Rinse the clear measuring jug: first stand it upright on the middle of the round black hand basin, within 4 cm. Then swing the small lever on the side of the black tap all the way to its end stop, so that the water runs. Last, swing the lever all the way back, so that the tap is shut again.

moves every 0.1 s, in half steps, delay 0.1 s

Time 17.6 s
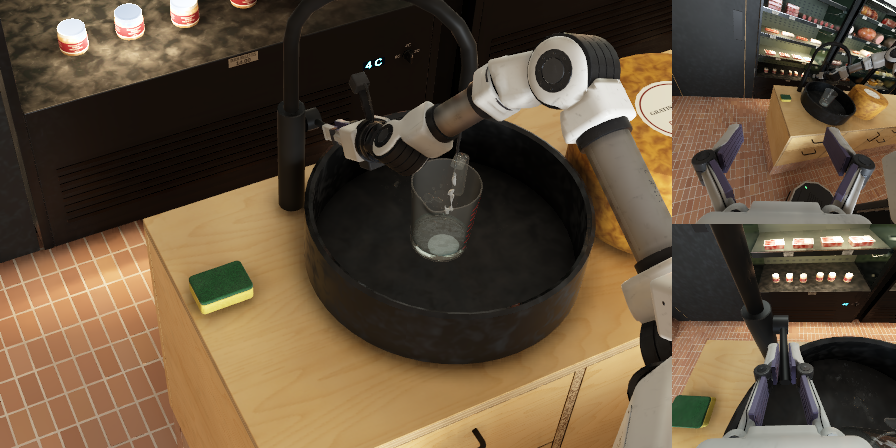C547 R507816594457551574587501550012e583731533 L459745368490532594596478517096e534704287

R508522497506502503500
R508520499506502503500
R508520499506502503500
R508520501506502501500
R506520501504502500500
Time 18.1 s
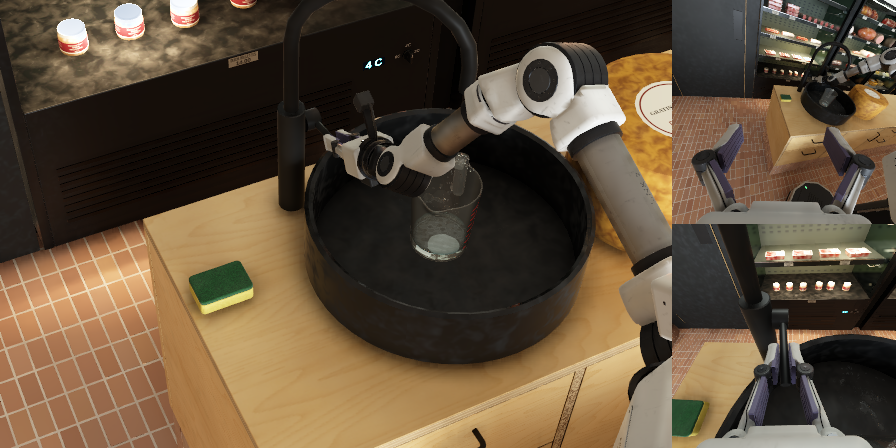C547 R508820593455545577587501550012e580735533 L459745368490532594596478517096e534704287

R506514501502502500500
hold
hold
hold
R506512501496502498528
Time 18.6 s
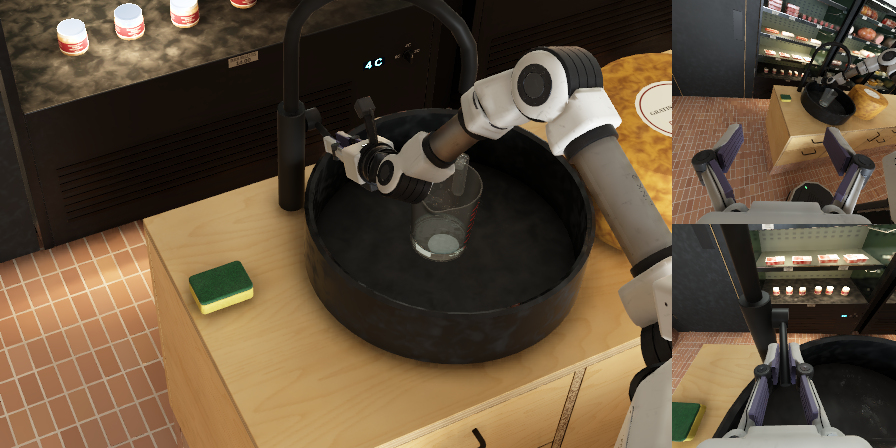C547 R508821593455542579587500550011e578737533 L459745368490532594596478517096e534704287

hold
hold
R502498500500500500500
R505494494500500500503
R512486483
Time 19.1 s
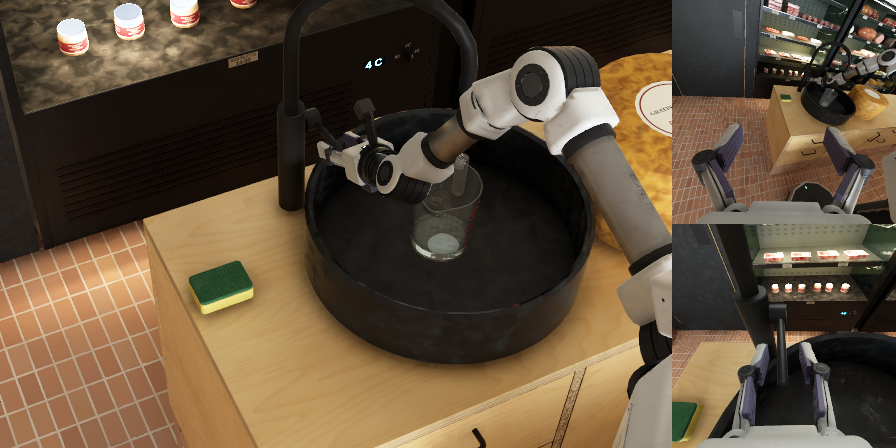C547 R508823594455543578587500549042e578737533 L459745369490532594596478517096e534704287

R519478470500500500508
R529466455
R536456442500500500510
R541446432
R544444428500500500508
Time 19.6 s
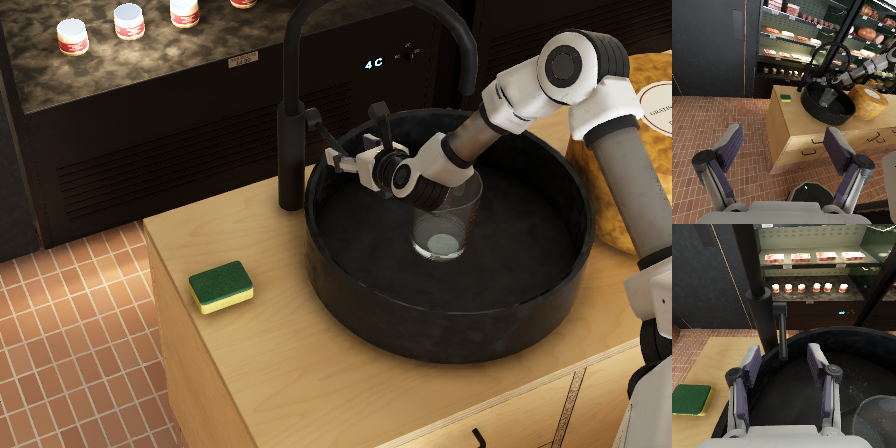C547 R514816583455543578587500549060e586731534 L459745368490532594596478517096e534704287

R541446432
R534454443500502500503
R525466458
R517478474
R509490489502500500500
